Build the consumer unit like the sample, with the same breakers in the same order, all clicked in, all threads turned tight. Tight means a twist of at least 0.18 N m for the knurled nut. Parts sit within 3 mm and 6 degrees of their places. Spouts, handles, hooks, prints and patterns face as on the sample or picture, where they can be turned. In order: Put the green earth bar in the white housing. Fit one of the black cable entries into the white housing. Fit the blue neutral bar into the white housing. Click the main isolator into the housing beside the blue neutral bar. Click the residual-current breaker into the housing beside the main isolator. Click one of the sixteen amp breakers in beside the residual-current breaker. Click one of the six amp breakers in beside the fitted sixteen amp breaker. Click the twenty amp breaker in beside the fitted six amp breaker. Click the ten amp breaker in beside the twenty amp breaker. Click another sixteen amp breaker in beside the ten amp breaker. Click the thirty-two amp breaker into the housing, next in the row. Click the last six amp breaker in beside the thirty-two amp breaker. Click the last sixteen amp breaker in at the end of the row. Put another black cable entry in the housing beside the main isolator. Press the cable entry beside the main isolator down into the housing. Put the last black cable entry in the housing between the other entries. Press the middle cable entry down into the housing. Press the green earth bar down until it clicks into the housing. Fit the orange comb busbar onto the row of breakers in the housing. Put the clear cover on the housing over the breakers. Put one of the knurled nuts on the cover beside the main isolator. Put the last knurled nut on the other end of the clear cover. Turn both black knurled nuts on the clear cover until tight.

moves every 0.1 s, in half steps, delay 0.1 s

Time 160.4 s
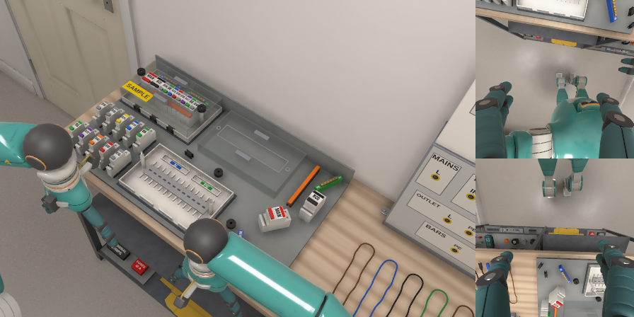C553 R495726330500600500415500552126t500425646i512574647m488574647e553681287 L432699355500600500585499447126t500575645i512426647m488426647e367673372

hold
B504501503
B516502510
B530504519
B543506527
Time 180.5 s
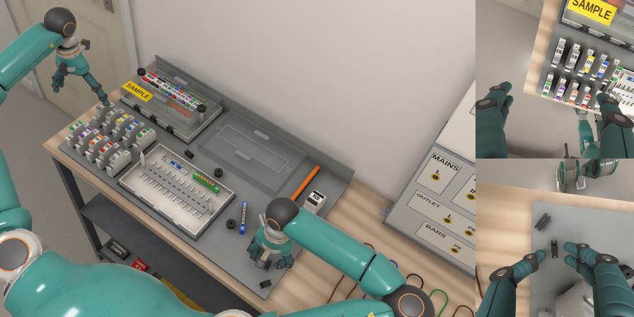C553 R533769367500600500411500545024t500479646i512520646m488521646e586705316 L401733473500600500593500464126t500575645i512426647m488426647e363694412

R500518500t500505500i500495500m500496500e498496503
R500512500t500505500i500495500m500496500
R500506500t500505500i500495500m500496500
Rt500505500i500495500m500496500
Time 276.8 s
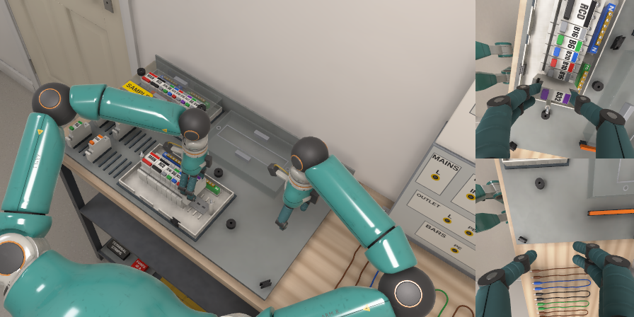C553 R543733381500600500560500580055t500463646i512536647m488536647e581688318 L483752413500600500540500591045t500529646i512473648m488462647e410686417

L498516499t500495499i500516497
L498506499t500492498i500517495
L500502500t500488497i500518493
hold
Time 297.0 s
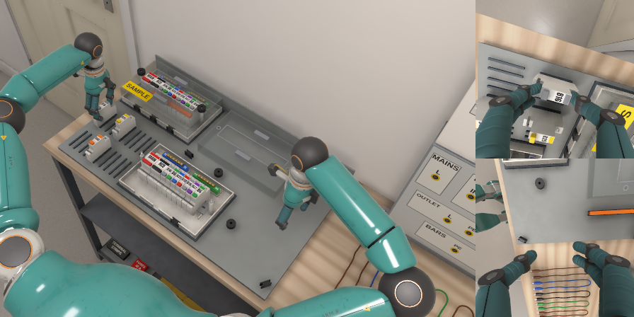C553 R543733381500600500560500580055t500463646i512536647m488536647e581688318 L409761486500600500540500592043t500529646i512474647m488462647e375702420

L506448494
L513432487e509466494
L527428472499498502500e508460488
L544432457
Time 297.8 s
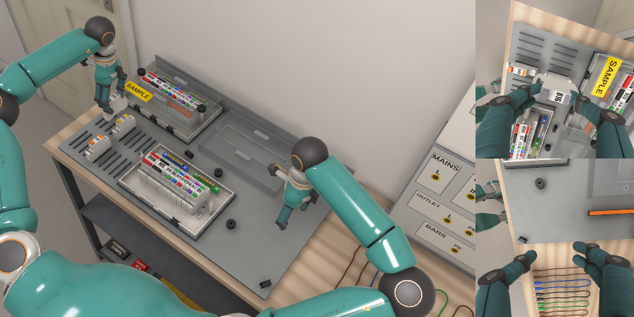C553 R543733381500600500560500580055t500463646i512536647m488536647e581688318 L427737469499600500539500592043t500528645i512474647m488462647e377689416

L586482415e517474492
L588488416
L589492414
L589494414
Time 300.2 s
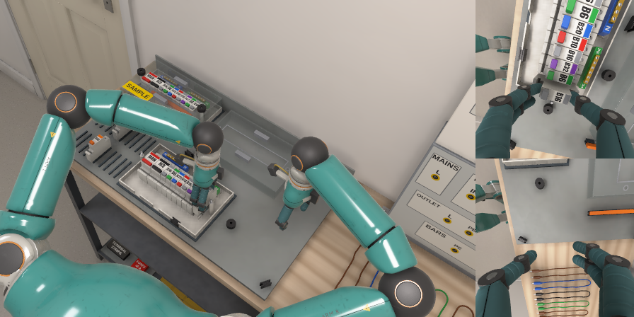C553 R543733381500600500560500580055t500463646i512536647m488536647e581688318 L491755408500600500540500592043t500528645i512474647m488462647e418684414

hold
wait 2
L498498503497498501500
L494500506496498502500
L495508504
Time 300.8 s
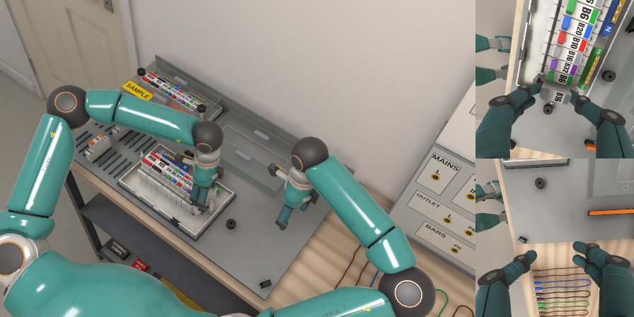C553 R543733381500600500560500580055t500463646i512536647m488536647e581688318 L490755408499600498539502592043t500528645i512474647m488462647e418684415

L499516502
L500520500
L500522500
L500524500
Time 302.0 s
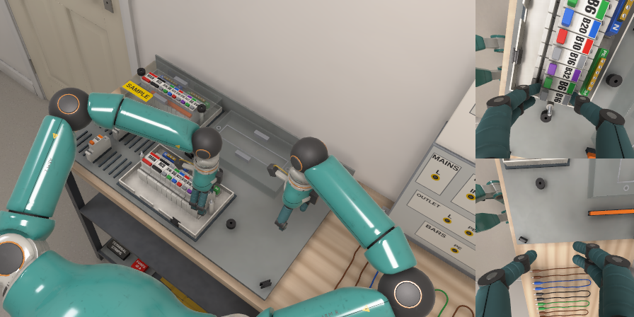C553 R543733381500600500560500580055t500463646i512536647m488536647e581688318 L490760409499600500539500592043t500528646i512473647m488462647e418687416

L498508499
L500502500
L501500503
L501500503t500495495i500504497
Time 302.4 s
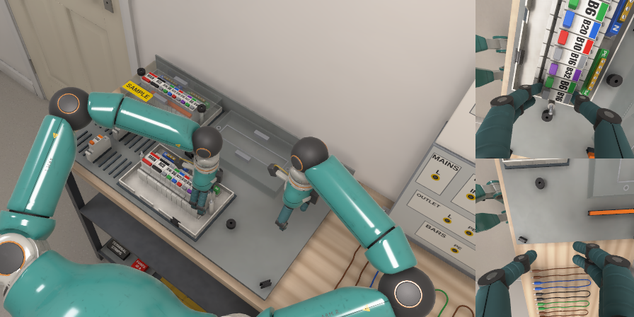C553 R543733381500600500560500580055t500463646i512536647m488536647e581688318 L490760408498600499539502592044t500530649i512475648m488462647e418687416

Lt500494492i500505496
L502500501t500496492i500506495
Lt500492491i500510494
R499500497 Lt500493496i500509496
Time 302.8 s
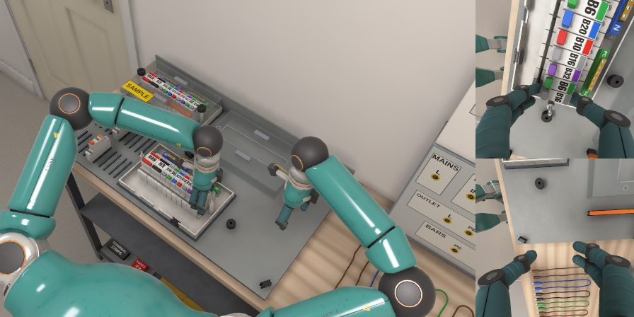C553 R543733381500600500560500580055t500463646i512536647m488536647e581688318 L490760409498600498539503592044t500529641i512474646m488462647e418687416

R504500491 L500498500t500498501i500503500
R507498481 Lt500501504i500499502m500499500
R517494463 Lt500503503i500498501m500497500
R524492444 L500498500t500503501i500497500
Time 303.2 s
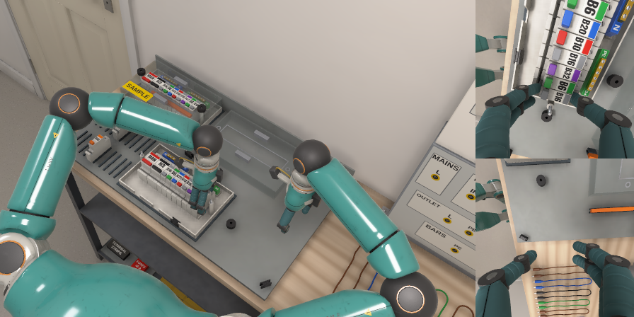C553 R545733377500600500560500580055t500463646i512536647m488536647e582689314 L490760409499600498539502592047t500531644i512472647m488461647e418687416

R531490427 L500488500m500499500
R536490418 L500472500t500503500i500496500m500503500e498482492
R534490422 L499460502t500503501i500494500m500505500
R527492436 L497458508500496500500t500503502m500504500
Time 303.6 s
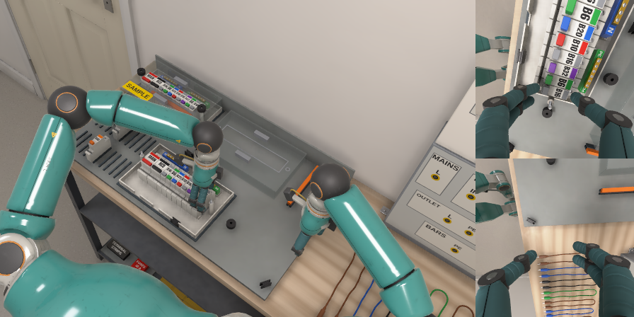C553 R552731360500600501560499580055t500463646i512536647m488536647e584695296 L490754409498600498539502592052t500534644i512468646m488462647e418684415

R518494457 L492472531500488500500
R511496476 L485486552500476500500t500502501
R505498492 L481500566502458501500t500501500
R501500498 L480506575502442501500
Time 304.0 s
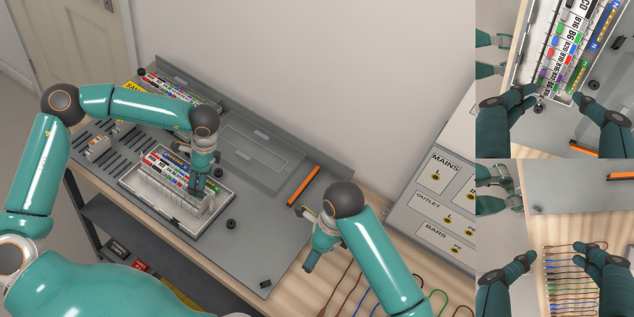C553 R555730353500600501560500580055t500463646i512536647m488536647e584697290 L487750419499600498520502598055t500537645i512464646m488464647e414683415

L477512583502432501500
L475514586503426499500
L474516588503422499500
L475518586503424499500e500508504
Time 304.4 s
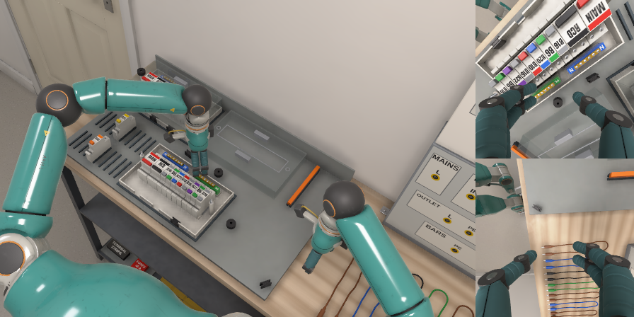C553 R555730353500600500560500580055t500463646i512536647m488536647e584697290 L481753438500600498465501594056t500537645i512464646m488464647e411686417

L478524581502430501500
L481528574503438499500
L484540558501458498500
L488548540500476500500
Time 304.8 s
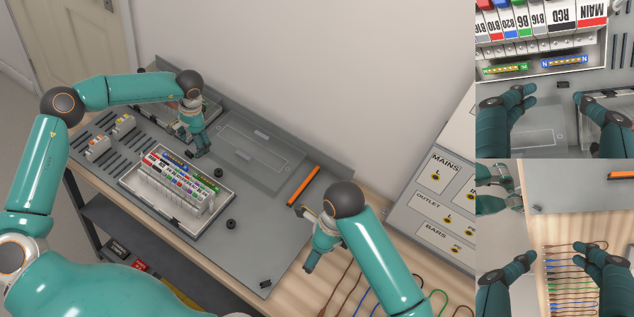C553 R555730353500600500560500580055t500463646i512536647m488536647e584697290 L477760454500600499428501569056t500537645i512464646m488464647e412690419

L494544520
L498532506503498499500
L500516500
L501506498500500500500
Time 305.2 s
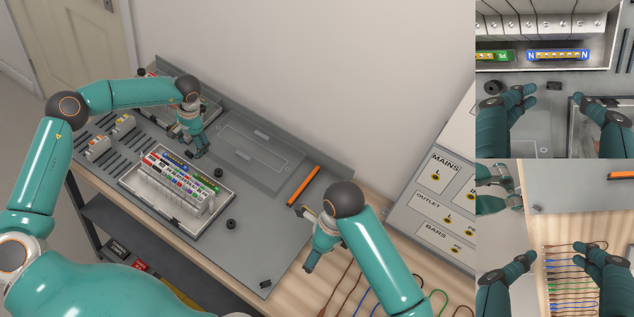C553 R555730353500600500560500580055t500463646i512536647m488536647e584697290 L476767456500600500424501565056t500537645i512464646m488464647e413694420

hold
L500500500
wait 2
Lt500495500i500505500m500505500
hold
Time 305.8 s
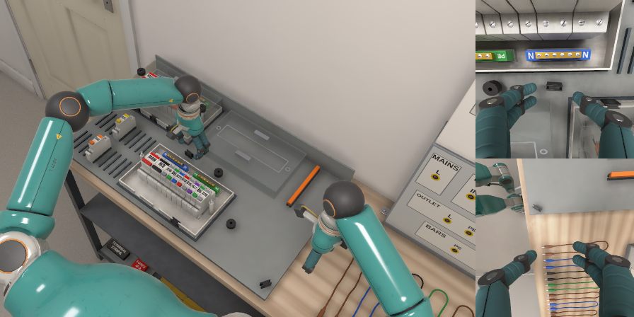C553 R555730353500600500560500580055t500463646i512536647m488536647e584697290 L476767456500600499424501566055t500537645i512465646m488464647e413694420

Lt500495500i500505500m500505500
Lt500499500i500501500m500501500
Lt500489498i500508499m500509498
Lt500497500i500503500m500503500
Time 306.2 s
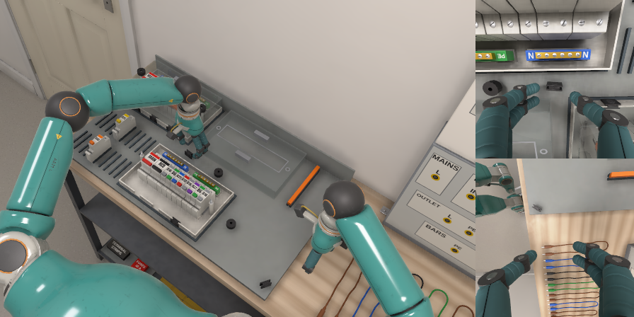C553 R555730353500600500560500580055t500463646i512536647m488536647e584697290 L476767456500600499424501566046t500532645i512469646m488469647e413694420

Lt500488497i500510498m500510498
Lt500503501i500499501m500499501
hold
Li500496501m500496501
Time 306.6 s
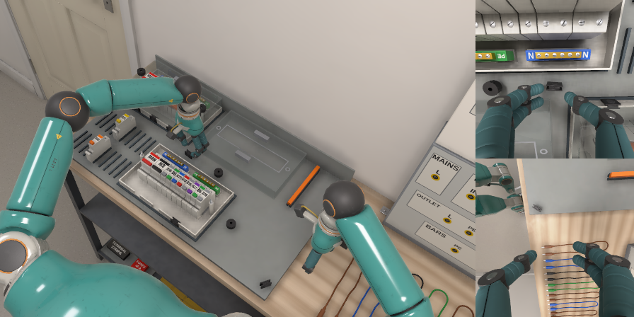C553 R555730353500600500560500580055t500463646i512536647m488536647e584697290 L476767456500600499424501566030t500523644i512476646m488476646e413694420

hold
hold
hold
L500504500
L499510497500502500500
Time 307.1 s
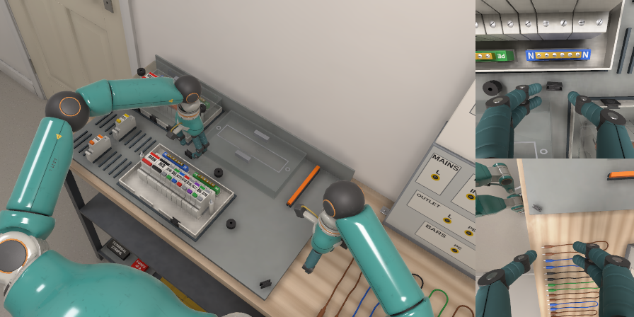C553 R555730353500600500560500580055t500463646i512536647m488536647e584697290 L476767456500600499424501566040t500529645i512472647m488472647e413694420

L499518497
L500522500
L500520500
L500512500
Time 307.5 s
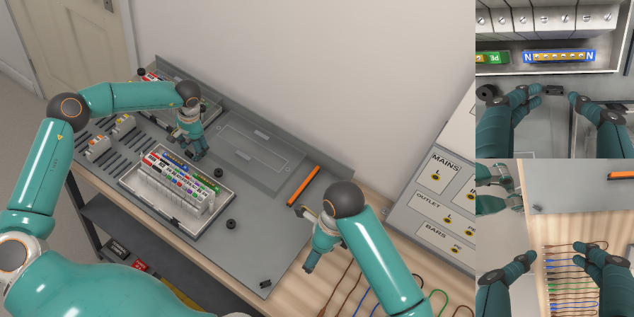C553 R555730353500600500560500580055t500463646i512536647m488536647e584697290 L476772456500600499425501566040t500529645i512472647m488472647e413696421

L500506500
hold
hold
hold
Lt500492500i500512500
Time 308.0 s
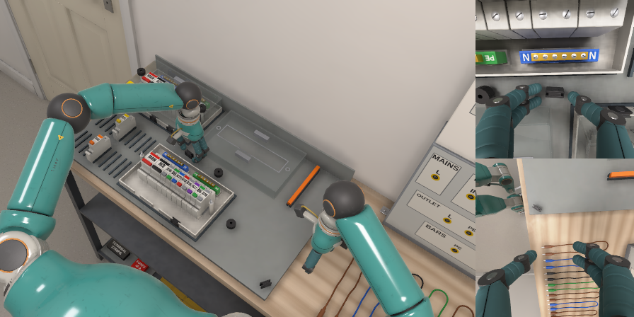C553 R555730353500600500560500580055t500463646i512536647m488536647e584697290 L476773456500600499425501566040t500529645i512472647m488472647e413697421

hold
hold
Lt500497500
Lt500496500i500506499
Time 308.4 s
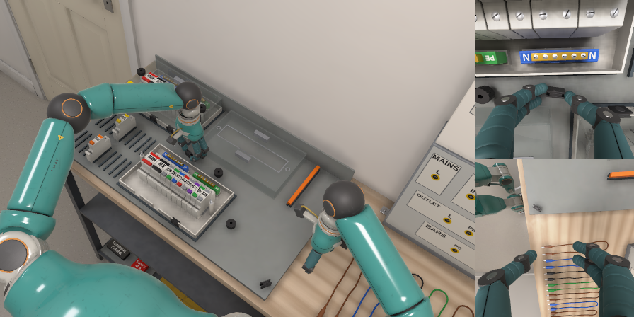C553 R555730353500600500560500580055t500463646i512536647m488536647e584697290 L476772456500600499425501566029t500523646i512481647m488472647e413697421

Lt500494499i500508498
Lt500492499i500510497
Lt500492498i500512496
Lt500491497i500513495
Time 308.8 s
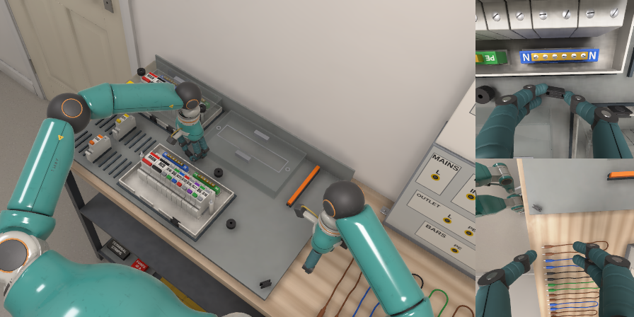C553 R555730353500600500560500580055t500463646i512536647m488536647e584697290 L476772456500600499425501566027t500521646i512482647m488472647e413697421

Lt500491496i500515494
hold
hold
L500488500
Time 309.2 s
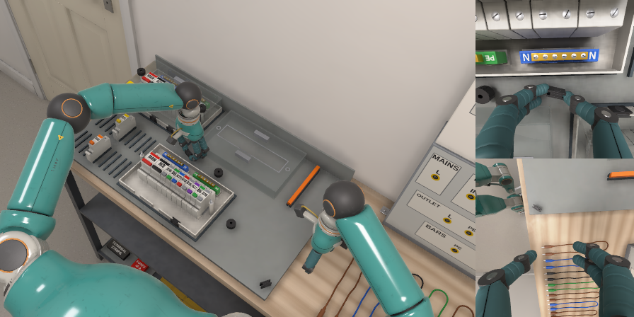C553 R555730353500600500560500580055t500463646i512536647m488536647e584697290 L476772456500600499425501566026t500521645i512484647m488472647e413697421

L500472500t500501500i500501500
L500456500
L504450498t500499500
L516460482t500496500i500503499
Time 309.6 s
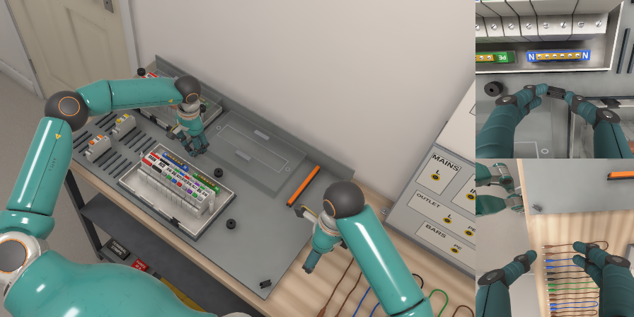C553 R555730353500600500560500580055t500463646i512536647m488536647e584697290 L476764456500600499425501566029t500523646i512482647m488472647e413693420

L535474461t500494500i500504499
L556488439500498500500t500493499i500506498
L573496423500496500500
L580502416500494500500
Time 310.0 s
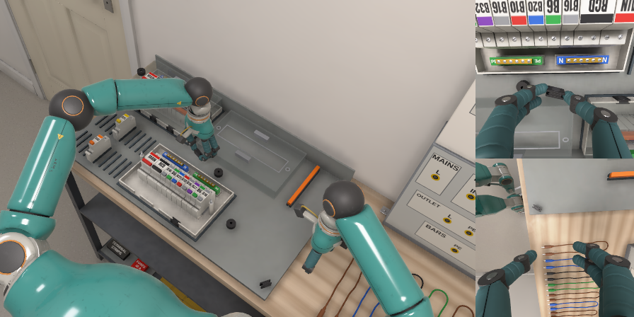C553 R555730353500600500560500580055t500463646i512536647m488536647e584697290 L488760443500600499424501565027t500521646i512481647m488472647e420690417

L582504413500494500500t500500498i500504499e566488471
L582506410500494500500t500500497i500506498
L582506410500494500500t500499497i500508497
L579508415498496499500t500497497i500510496
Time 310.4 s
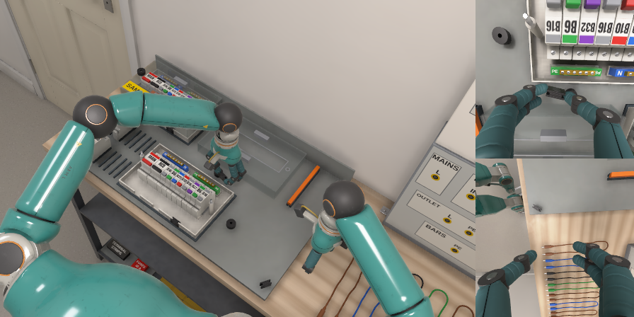C553 R555730353500600500560500580055t500463646i512536647m488536647e584697290 L506762424500600500421500561028t500523645i512483647m488472647e435688410

L573512423498496499500t500495499i500510496
L557520441t500492500
L539524458
L519526479
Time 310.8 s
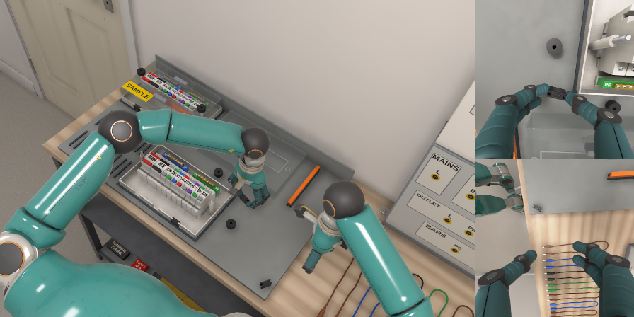C553 R555730353500600500560500580055t500463646i512536647m488536647e584697290 L519765410500600499420500560028t500523646i512484646m488472647e447691403

L506524494
L499516502t500497499i500500501
L499506502t500496499
Lt500494498i500501501
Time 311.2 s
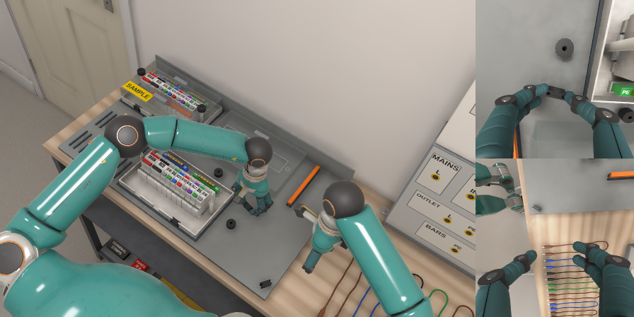C553 R555730353500600500560500580055t500463646i512536647m488536647e584697290 L520769410500600499420501560028t500522646i512481647m488472647e448693403

L500500500t500493498i500504500
Li500508498
Li500511496
hold
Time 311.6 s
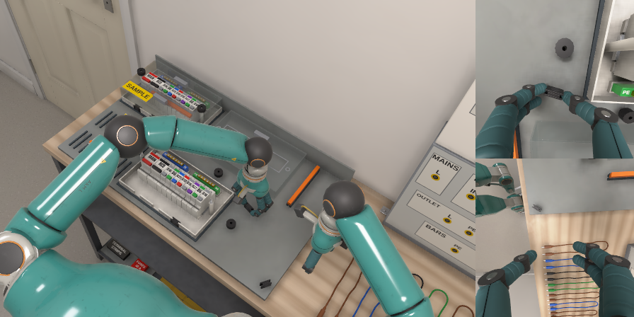C553 R555730353500600500560500580055t500463646i512536647m488536647e584697290 L520769410500600499420501560026t500519645i512480648m488472647e448693403

hold
L498506499t500502501i500505498
L499510497i500507497
L498512499t500501500i500509496
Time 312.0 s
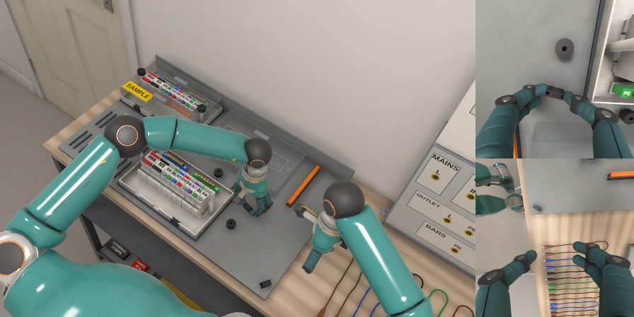C553 R555730353500600500560500580055t500463646i512536647m488536647e584697290 L520770410500600499420501560028t500522646i512482647m488472647e448693403

L498510499t500498499i500509496
L500508500t500495498
L500506500t500491497
L500504500
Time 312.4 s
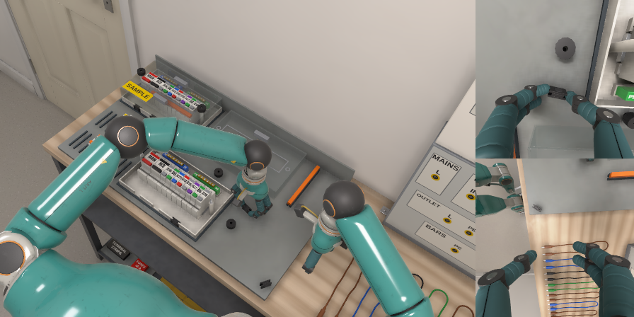C553 R555730353500600500560500580055t500463646i512536647m488536647e584697290 L520772409500600499420501560028t500524646i512485645m488472647e448694403

hold
hold
R493506510500498500500t500504500i500496500m500496500 Lt500498500i500500501
R487512520500492500500t500512500i500488500m500488500 Lt500499500
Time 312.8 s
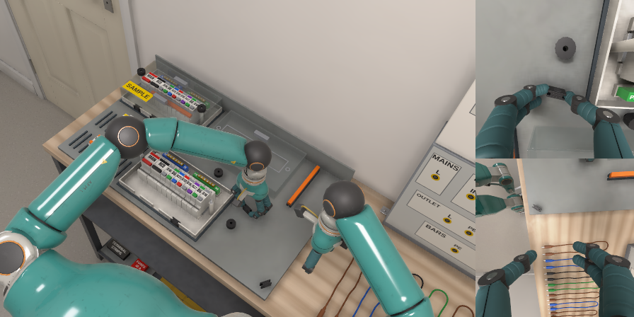C553 R554730354500600500559500581054t500464646i512535647m488535647e584697291 L520772409500600499420501560028t500522646i512483646m488472647e448695404

R478518534500478500500t500511498i500491499m500491499 Lt500501500i500500499m500499500
R473524542500462500500t500502500i500498500m500498500 L500498500t500502500i500500499m500497500
R471526545500444500500t500503499i500497499m500497499 L500488500t500504500i500498499m500496500
R472526544500430500500t500518494i500485496m500485496 L497474501m500498500
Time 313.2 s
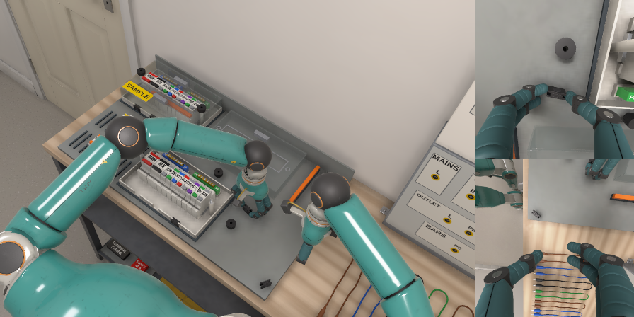C553 R549735363500600500534500594038t500472645i512528646m488528646e584694300 L520771409500600499420501560032t500525646i512481646m488470647e448694403

R473524542500424500500t500502500i500497500m500497500 L485454505t500503500i500496500m500501500
R473524542500422500500t500509498i500492499m500492499e494488546 L470440514i500494501m500504500
R473524542500422500500t500492503i500505502m500505502 L442440527i500494501
R474522540500422500500 L416448534
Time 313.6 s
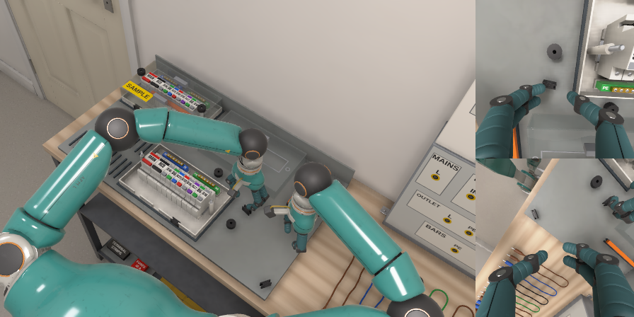C553 R543740372500600500476500597021t500482643i512519645m488519645e583692311 L513760412500600499420501560037t500528646i512476646m488472647e440687406

R474522540500422500500 L400458540e404452526
R474524540500422500500 L392468545
R474524540500420500500 L390474545i500499500
R473524542500420500500 L388478544499502502500
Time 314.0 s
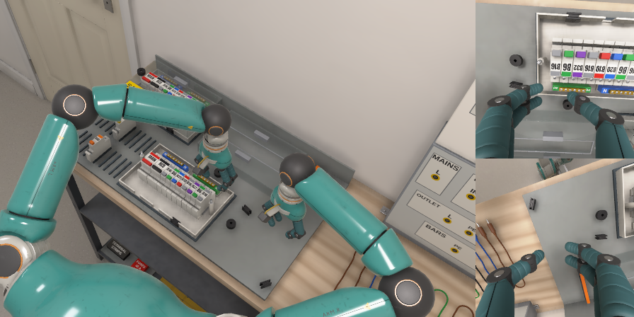C553 R537746381500600499425501566032t500475645i512524646m488524647e581692322 L489752422501600499420501560037t500528646i512474647m488473647e417678411

R475522543502422501500e486500548 L390478545
R474524540499422502500 L390478545
R474524540500422500500 L390478545502502501500
R474524540500422500500 L389478547
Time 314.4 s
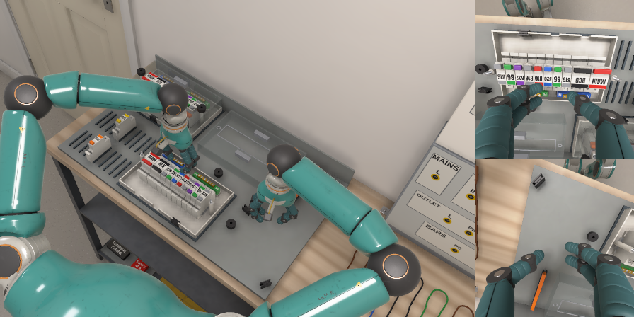C553 R532750389500600499402500520032t500475645i512524646m488524647e579693331 L467748430501600499421501561038t500528646i512473647m488473647e399677413

R474522540502420501500 L390478545
R474524540502422501500e482512546 L390478545e414506482
R473528542500426500500e479512548 L391478544499502502500e415520484
R471532545500432500500e477518550 L391476544e419532486
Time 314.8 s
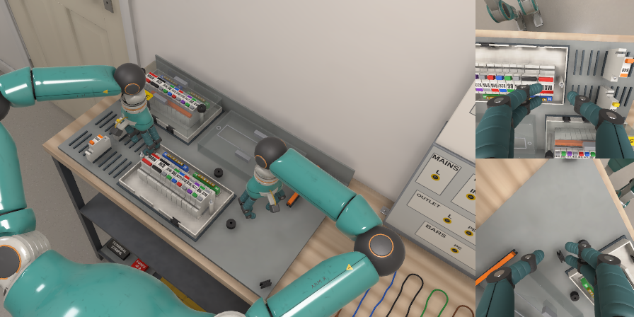C553 R526756400500600499411500455032t500475645i512524646m488524647e574697344 L440742441501600499422501562038t500528646i512473647m488473647e372680410

R473538542499450502500e478522545 L389478547e426528481
R477540535502470501500 L389478547e437518476
R487540520 L390478545e445516474
R496530507 L394478543e453516477
